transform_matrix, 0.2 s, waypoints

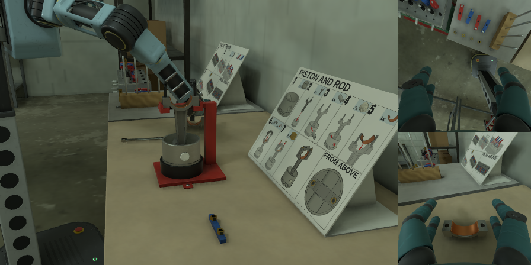R 519 -292 76, 54 77 -34, 82 -57 0, 98, tips 19 -58 132, 19 57 133, -19 57 133, -19 -57 133. L 377 345 422, 0 0 -100, 0 -100 0, 112, tips 19 66 131, 19 -66 131, -19 -66 131, -19 66 131. Base. Camera -154 -1362 416, 51 79 -33, 84 -55 0
right matrix: 0.194 0.819 0.541 0.519 0.279 -0.574 0.769 -0.292 0.940 0.002 -0.340 0.076; gripper: 0.098; thumb: 0.019 -0.058 0.132; index: 0.019 0.057 0.133; middle: -0.019 0.057 0.133; ring: -0.019 -0.057 0.133
left matrix: 1.000 0.002 -0.002 0.377 0.002 -1.000 0.000 0.345 -0.002 0.000 -1.000 0.422; gripper: 0.112; thumb: 0.019 0.066 0.131; index: 0.019 -0.066 0.131; middle: -0.019 -0.066 0.131; ring: -0.019 0.066 0.131
base: 0.000 0.000 0.000

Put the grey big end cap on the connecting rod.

right matrix: 0.197 0.814 0.547 0.519 0.279 -0.581 0.765 -0.292 0.940 0.002 -0.341 0.053; gripper: 0.071; thumb: 0.019 -0.040 0.133; index: 0.019 0.030 0.134; middle: -0.019 0.030 0.133; ring: -0.019 -0.030 0.133
left matrix: 1.000 0.001 -0.003 0.377 0.001 -1.000 0.001 0.345 -0.003 -0.001 -1.000 0.422
